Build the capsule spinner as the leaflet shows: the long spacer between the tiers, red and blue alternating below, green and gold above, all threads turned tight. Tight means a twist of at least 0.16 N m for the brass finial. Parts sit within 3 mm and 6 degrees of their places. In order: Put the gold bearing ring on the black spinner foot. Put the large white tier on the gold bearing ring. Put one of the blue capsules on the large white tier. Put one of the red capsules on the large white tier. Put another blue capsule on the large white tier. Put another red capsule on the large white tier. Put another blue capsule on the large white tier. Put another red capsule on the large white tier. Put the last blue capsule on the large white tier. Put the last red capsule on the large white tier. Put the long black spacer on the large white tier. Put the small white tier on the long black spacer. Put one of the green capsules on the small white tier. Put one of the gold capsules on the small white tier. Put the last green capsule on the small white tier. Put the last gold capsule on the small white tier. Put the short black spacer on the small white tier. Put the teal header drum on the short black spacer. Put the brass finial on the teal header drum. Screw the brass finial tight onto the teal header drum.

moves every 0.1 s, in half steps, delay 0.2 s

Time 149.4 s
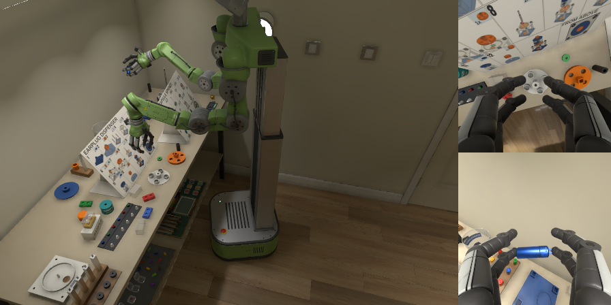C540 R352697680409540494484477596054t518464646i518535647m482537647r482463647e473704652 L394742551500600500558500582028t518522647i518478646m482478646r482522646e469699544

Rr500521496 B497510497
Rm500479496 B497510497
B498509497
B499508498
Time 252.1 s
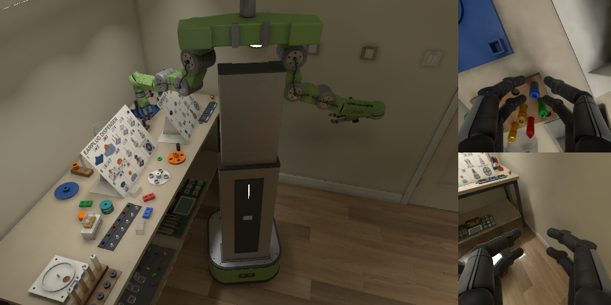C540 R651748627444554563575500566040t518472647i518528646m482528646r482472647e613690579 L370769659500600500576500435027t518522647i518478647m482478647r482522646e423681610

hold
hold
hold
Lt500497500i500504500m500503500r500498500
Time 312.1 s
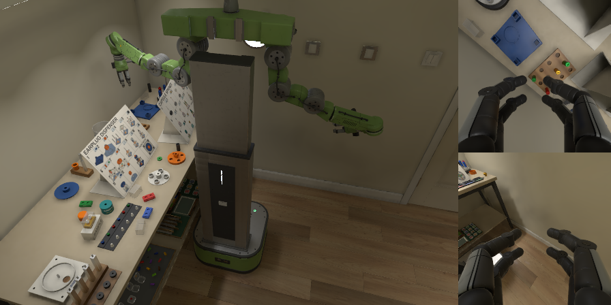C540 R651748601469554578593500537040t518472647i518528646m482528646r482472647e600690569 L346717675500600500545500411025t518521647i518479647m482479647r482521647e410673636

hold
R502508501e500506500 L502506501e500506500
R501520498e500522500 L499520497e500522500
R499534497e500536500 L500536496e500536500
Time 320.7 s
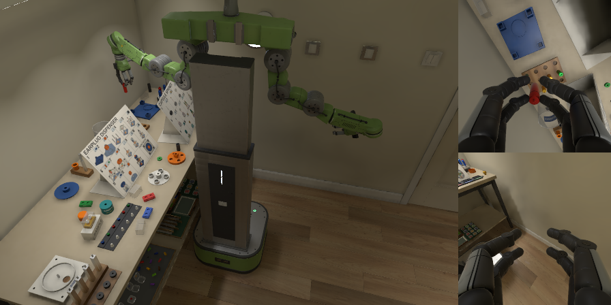C540 R651749601469554578593500537040t518472647i518528646m482528646r482472647e600689569 L349714673500600500572500430014t518515647i518485647m482484647r482516647e413670634

hold
hold
Lm500508497
hold
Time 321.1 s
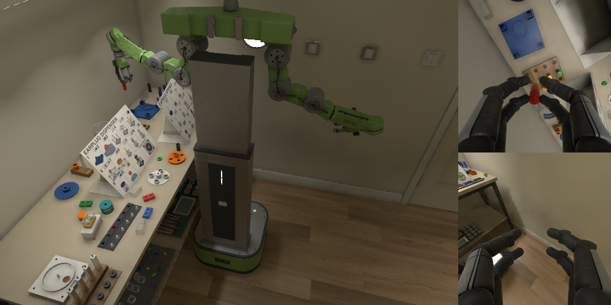C540 R651747601469554578593500537040t518472647i518528646m482528646r482472647e600688569 L349712673500600500572500430014t518515647i518485647m482484647r482516647e413669634

B503499499
B512497494
Lm500508497 B526493488
L506500507r500491497 B539490482
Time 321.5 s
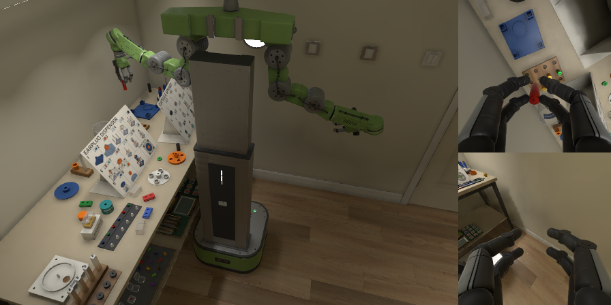C540 R651746601469553579593499537040t518472647i518528646m482528646r482472647e601688570 L350712674500600501572501430014t518515647i518485647m482484647r482516647e414669636

B547487478
B551486476
B552486476
B547488478
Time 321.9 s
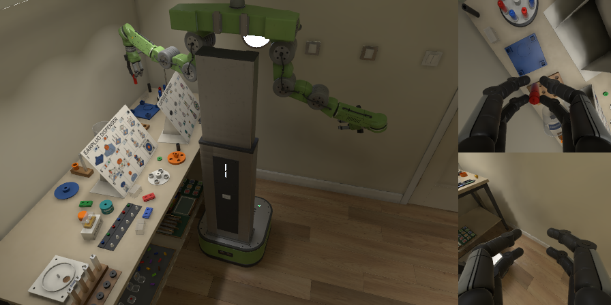C540 R663747610474554580595500531040t518472647i518528646m482528646r482472647e610688580 L366712700500600500567500426014t518515647i518485647m482484647r482516647e428669657

L495498490500500500500m500509496 B537490482
B525493488
B512497494
L494498492
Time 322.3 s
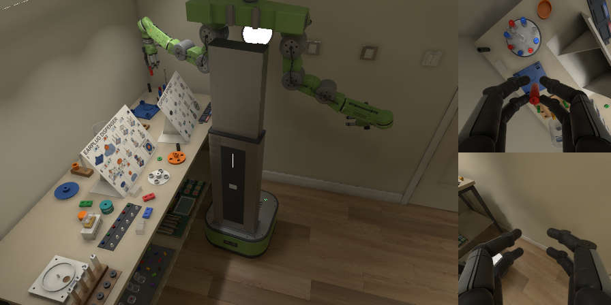C540 R674747616478554581597500526040t518472647i518528646m482528646r482472647e619688589 L382712722499600500563500422014t518515647i518485647m482484646r482516647e441669675

hold
Lr500490497
Lm500509497
hold
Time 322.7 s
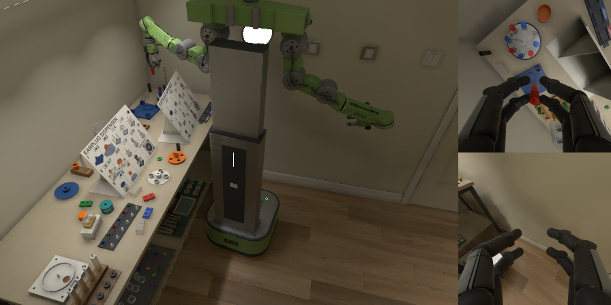C540 R673746614479553582597500526040t518472647i518528646m482528646r482472647e619688589 L382712721500600500563500422014t518515647i518485647m482484646r482516647e441668676

hold
hold
hold
hold
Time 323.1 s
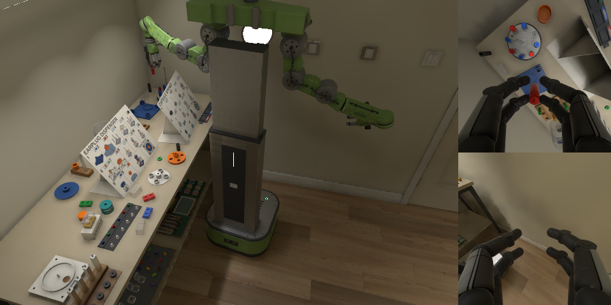C540 R674747615478554581597500526040t518472647i518528646m482528646r482472647e619688589 L383712723500600500563500422014t518515647i518485647m482484646r482516647e441668676

hold
Lr500490496
hold
hold
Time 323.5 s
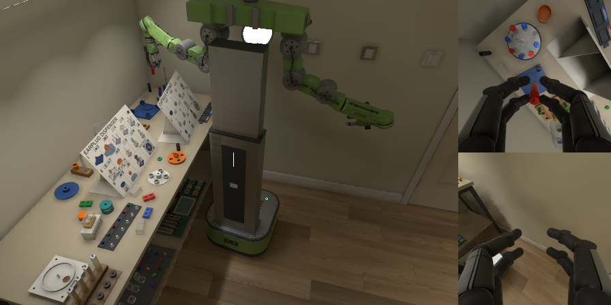C540 R673747615478554582597500526040t518472647i518528646m482528646r482472647e619688589 L382712722500600500563500422014t518515647i518485647m482484646r482516647e441668676

L514504509r500490496
L529510522500502500500
L550520539m500510497
L566524550500504500500
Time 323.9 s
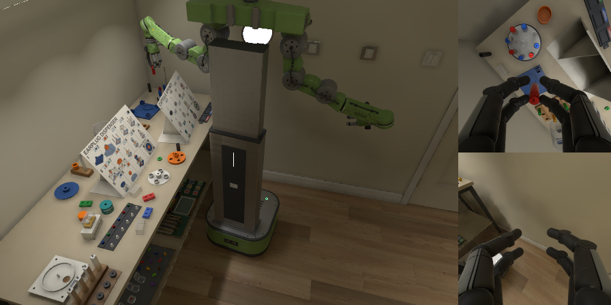C540 R673747615478554582597500526040t518472647i518528646m482528646r482472647e619688589 L385713724500600500563500422014t518515647i518485647m482484646r482515647e443669677

L576530558500504500500
L579530561500504500500m500510497
L575534560501504498500
L567542553501506498500
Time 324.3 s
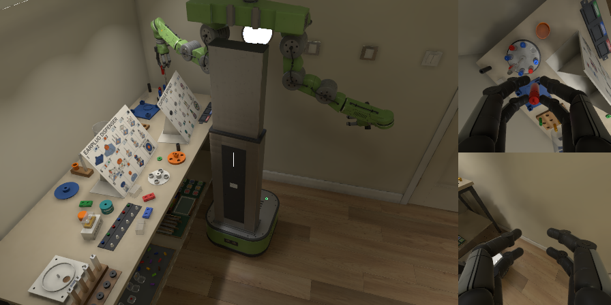C540 R674747615478554581597500526040t518472647i518528646m482528646r482472647e619688589 L400719736499600500561500420014t518515647i518485647m482484647r482515646e450672680

L545558535502506501500m500511497
Re500498500 L523576520502506501500e513548504
L506592506503506499500
L497598501501506498500m500511496
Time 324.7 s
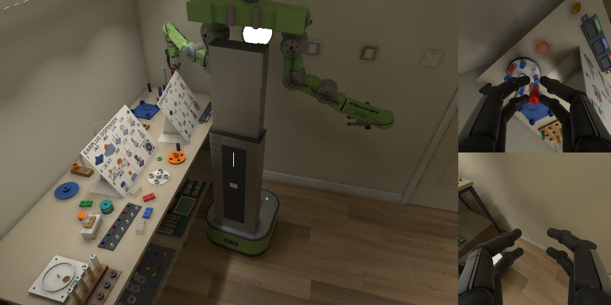C540 R674747615478554581597500526040t518472647i518528646m482528646r482472647e619688589 L410731745499600500557500418014t518515647i518485647m482484647r482515646e455679683

L494600498502506501500
L494596498502506501500r500490497
L495574496
L494550498502502501500
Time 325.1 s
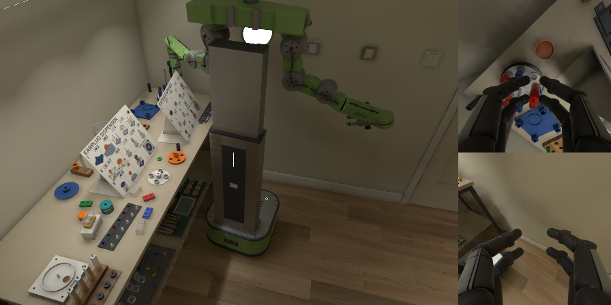C540 R674747615478554582597500526040t518472647i518528646m482528646r482472647e619688589 L410751745501600500554499416014t518515647i518485647m482484647r482516647e455688683

L496526499502502501500
L499510497m500511495r500489496
L499502497
hold
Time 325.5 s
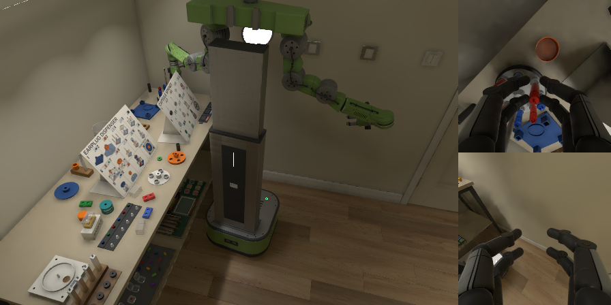C540 R674747615478554582597500526040t518472647i518528646m482528646r482472647e619688589 L409758745501600500552500415014t518515647i518485647m482485647r482516647e454690683

hold
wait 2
L498502499
L498506499
L498510499
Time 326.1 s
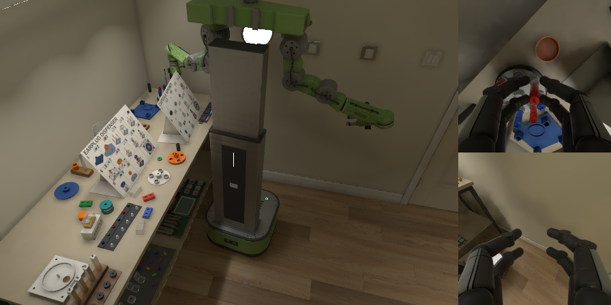C540 R674747615478554582597500526040t518472647i518528646m482528646r482472647e619688589 L409759745500600500553500415014t518515647i518485647m482485646r482516647e454690683

L501514498r500488496
L501516498
L500518500t500497500i500503500m500505498r500493498
L498518499t500495500i500505500m500501500r500498499
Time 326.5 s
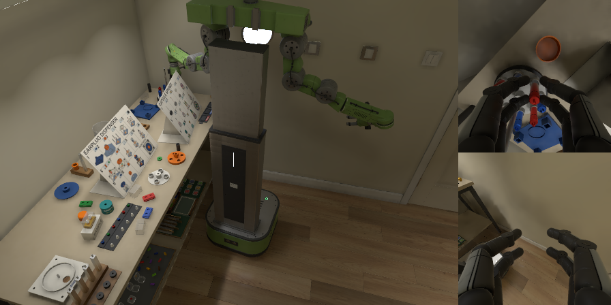C540 R674747615478554582597500526040t518472647i518528646m482528646r482472647e619688589 L409761745500600500553500415014t518515647i518485647m482485646r482516647e454691683

L499516497t500495500i500505500m500501500r500499500
L499512496t500495500i500505500m500501500
L499508496500504500500t500495500i500505500m500501500
L499502496500506500500t500495500i500505500
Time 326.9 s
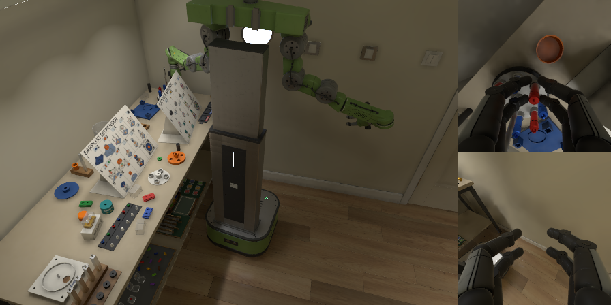C540 R674747615478554582597500526040t518472647i518528646m482528646r482472647e619688589 L409765745500600500553500415005t518510647i518489647m482483647r482517647e454692684

L499498496500506500500t500499500i500502499m500503499r500496499
Lt500497498i500506497m500509497r500491497
Lt500493495i500513493m500516494r500484494
Lt500488493i500518490m500522490r500478490
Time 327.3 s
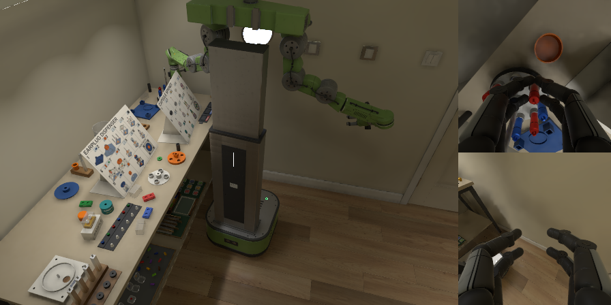C540 R674747615478554582597500526040t518472647i518528646m482528646r482472647e619688589 L409766745500600500550500413000t518507647i518492647m482483647r482516647e454692683

Lt500495497i500509496m500512495r500488495
Lt500500499i500501499m500505498r500494498
L499500497t500501500
L501500496r500494498
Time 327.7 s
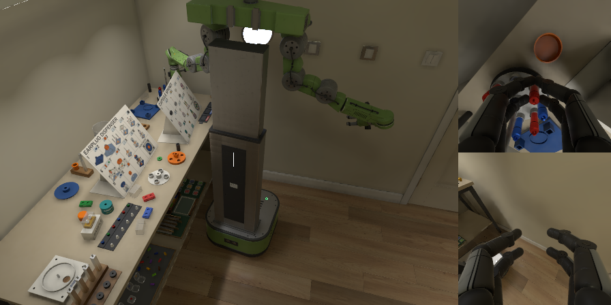C540 R674747615478554582597500526040t518472647i518528646m482528646r482472647e619688589 L409766745500600500549500413000t518506645i518494645m482484647r482515647e454692683

L501500496502500501500t500499500
hold
Lt500502500i500498500m500504498r500497498
Lt500509500i500491501m500499499r500502499
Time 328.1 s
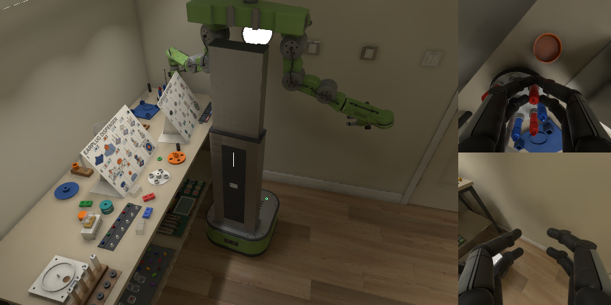C540 R674747615478554582597500526040t518472647i518528646m482528646r482472647e619688589 L410766744500600501549500413000t518507646i518494645m482483647r482515647e455692683

L499500497t500513501i500486501m500496500r500505500
Lt500511501m500495500r500505500
hold
Lm500498500
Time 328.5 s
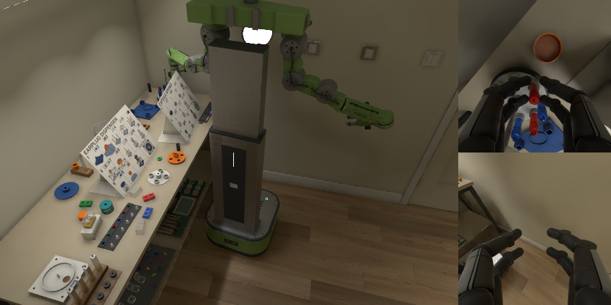C540 R674747615478554582597500526040t518472647i518528646m482528646r482472647e619688589 L409766744500600501549500413020t518519646i518483646m482481646r482519647e455692683

hold
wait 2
L501492498
L501480498
L501460498
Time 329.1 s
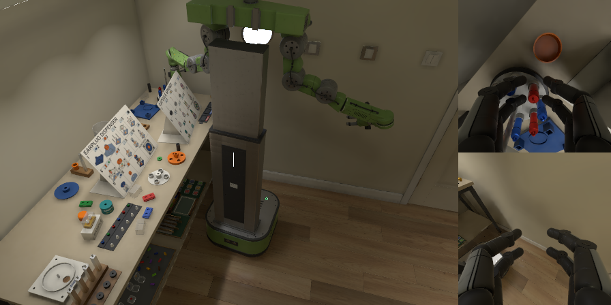C540 R674747615478554582597500526040t518472647i518528646m482528646r482472647e619688589 L409765744500600501549500413025t518521647i518479646m482479646r482521647e455692683

L499442497
L502424501502492501500
L505414504504484499500t500503500i500497500m500497500r500503500
L510406509506476500500t500505500i500495500m500495500r500505500
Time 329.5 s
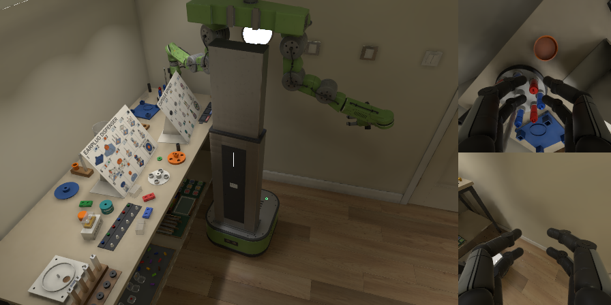C540 R674747615478554582597500526040t518472647i518528646m482528646r482472647e619688589 L410754744500600501551501414025t518521647i518479646m482479646r482521647e456689681

L513400511508468501500e508470496
L515400511508464501500e509470497
L512402510511464499500
L499416504511464499500
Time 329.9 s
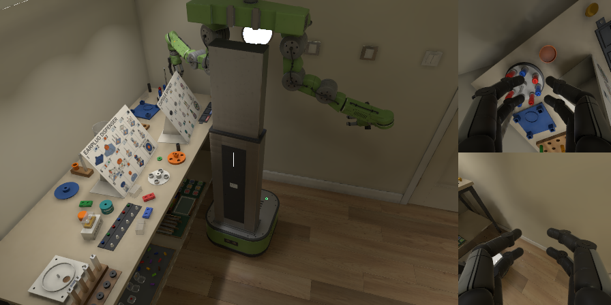C540 R674747615478554582597500526040t518472647i518528646m482528646r482472647e619688589 L412734747498600507568507427034t518526647i518475646m482474646r482526647e458684680

L485436493509464499500
L465456485510464501500
L450474473510464501500
L441486468510464501500
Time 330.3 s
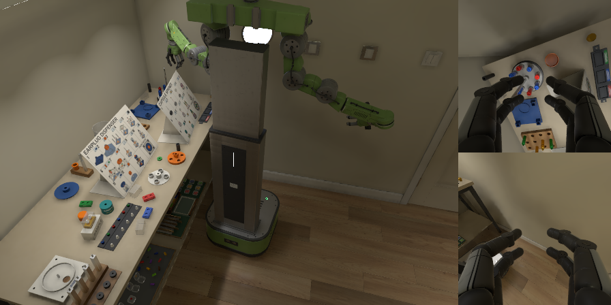C540 R674747615478554581597500526040t518472647i518528646m482528646r482472647e619688589 L410720746494599514584512447035t518526647i518474646m482474646r482526647e458678678

L439484468512464502500
L441486467512464502500
L441486467510464501500
L441486467510464501500
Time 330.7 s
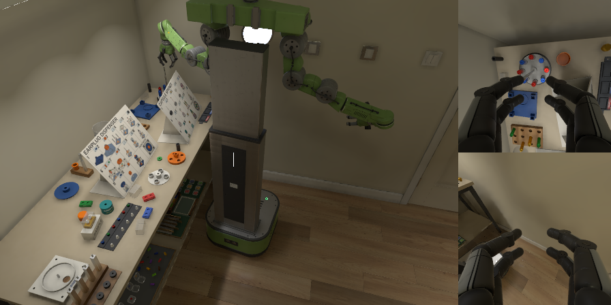C540 R674747615478554582597500526040t518472647i518528646m482528646r482472647e619688589 L398717740489597520595516472035t518526647i518474646m482474646r482526647e455678674

L441484467512466502500
L443486467511466504500
L445486468510466503500
L457490476508474502500
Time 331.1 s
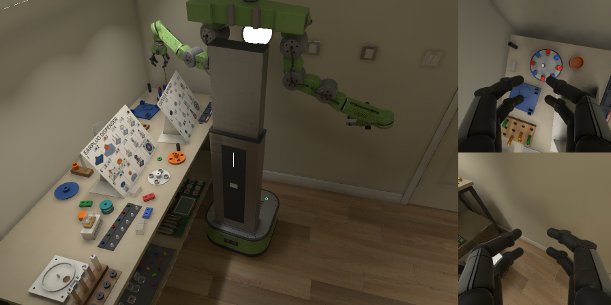C540 R674747615478554582597500526040t518472647i518528646m482528646r482472647e619688589 L385714734483596524598518498035t518526647i518474646m482474646r482526647e452678671

L472492483506482502500
L484496491
L495498496
L500500500500500500500
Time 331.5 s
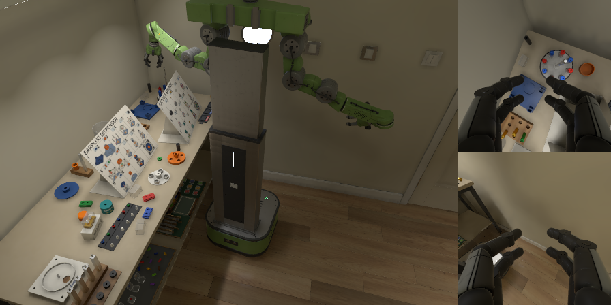C540 R674747615478554582597500526040t518472647i518528646m482528646r482472647e619688589 L379712730479594525597519512035t518526647i518474646m482474646r482526647e450677669

hold
B501500500
B507501502
B517504506
B530507511
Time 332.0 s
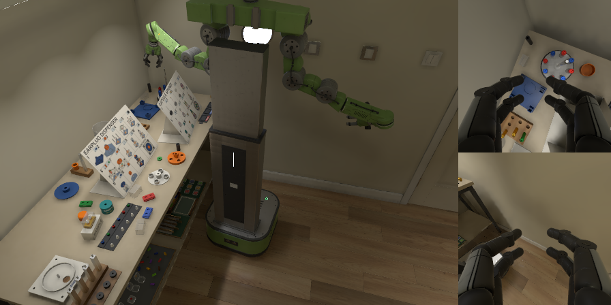C540 R674747615478554582597500526040t518472647i518528646m482528646r482472647e619688590 L379712730479594525597519512035t518526647i518474646m482474646r482526647e450677670

B541510514
B549512517
B554513518
B556513519
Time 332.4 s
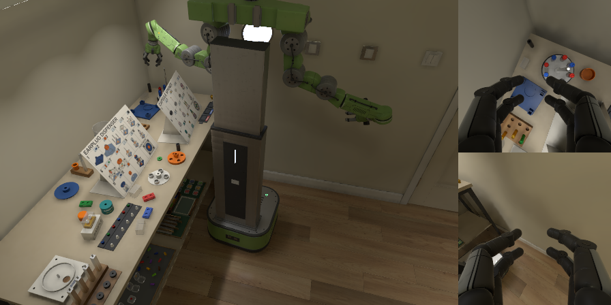C540 R675747633476553581596500529040t518472647i518528646m482528646r482472647e622688610 L377712738478594525597519516035t518526647i518474646m482474646r482526647e450677683

B555513519
L498498493 B550512518
B543510515
B533507512
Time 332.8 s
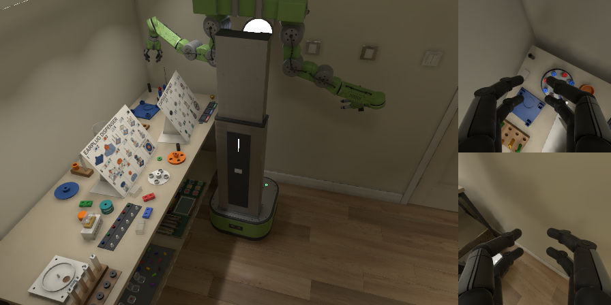C540 R677747666471554579594500534040t518472647i518528646m482528646r482472647e625688638 L373713755476594523596519521035t518526647i518474646m482474646r482526647e449677702

B520505507
B508502503
hold
hold
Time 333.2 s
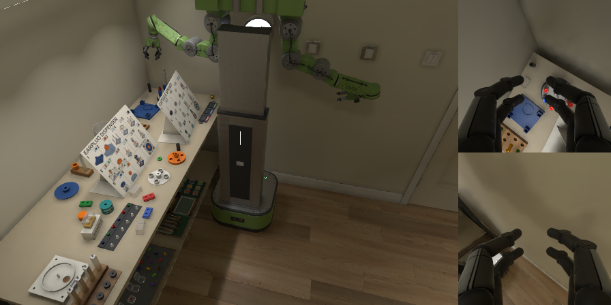C540 R677747683469554578593500537040t518472647i518528646m482528646r482472647e626687650 L371713763476594522595519523035t518526647i518474646m482474646r482526647e448677710

hold
hold
hold
hold
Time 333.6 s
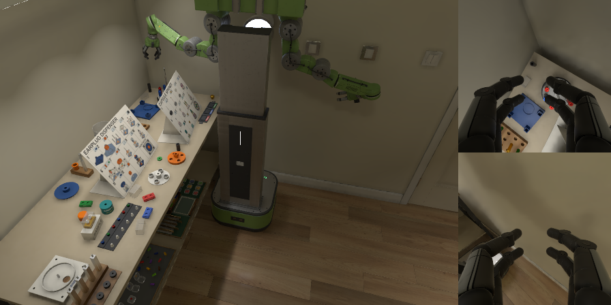C540 R677747681469553579593500537040t518472647i518528646m482528646r482472647e626688650 L371712760476594523595519524035t518526647i518474646m482474646r482526647e448677710

hold
hold
hold
L496506498502494501500
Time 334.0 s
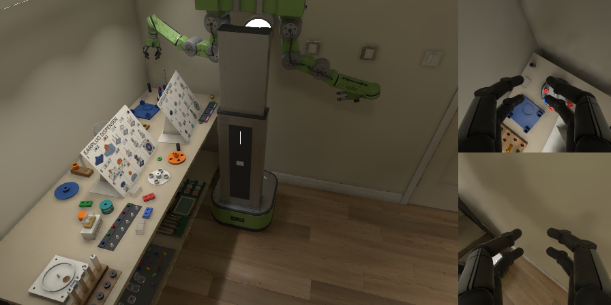C540 R677747682469554578593500537040t518472647i518528646m482528646r482472647e626688650 L371713762476594522595519524035t518526647i518474646m482474646r482526647e448677710

L492516503504486502500
L487530509508478501500
L482538511510470502500
L480544511510466502500
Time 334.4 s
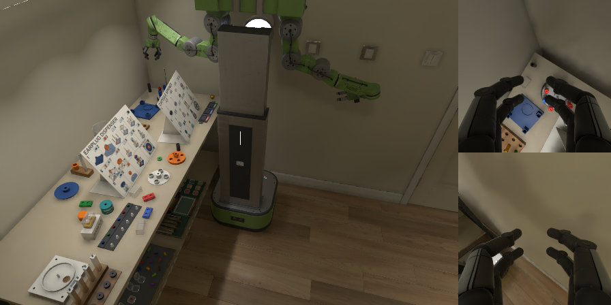C540 R677747682469554578593500537040t518472647i518528646m482528646r482472647e626688650 L370715762474594522593519530035t518526647i518474646m482474646r482526647e449679710

L480544511512464503500
L480546511512462503500
L480544511512462503500
L478546510511462505500
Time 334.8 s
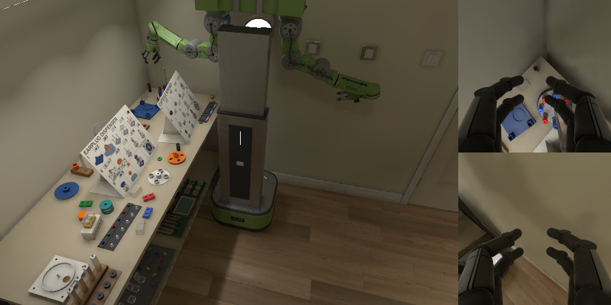C540 R677747682469554578593500537040t518472647i518528646m482528646r482472647e626688650 L365724765467592522583517553035t518526647i518474646m482474646r482526647e449683711

L478548510511464505500
L479552512512464503500
L476554513512464503500
L476556513511462505500
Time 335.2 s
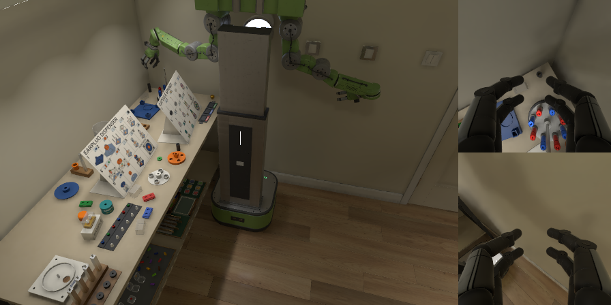C540 R677747682469554578593500537040t518472647i518528646m482528646r482472647e626688650 L361734767460590519566513574035t518526647i518474646m482474646r482526647e449686712

L476556513511462505500
L478556514512464503500
L477556512512464503500
L477556512511464505500
